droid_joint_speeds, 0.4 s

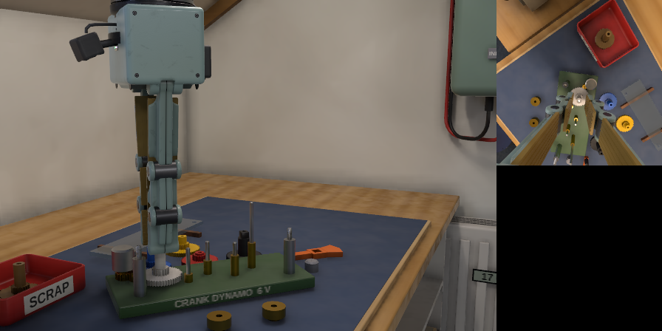R joints 5 53 83 0 44 126, 934 -74 88, 0 0 -100, 75 -66 0, 27. Torso joints 153. Camera 570 426 259, 44 -88 -16, -89 -45 0

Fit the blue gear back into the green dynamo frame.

[0.06, 0.05, -0.21, 0.00, 0.15, -0.06, 0.85, 0.000]
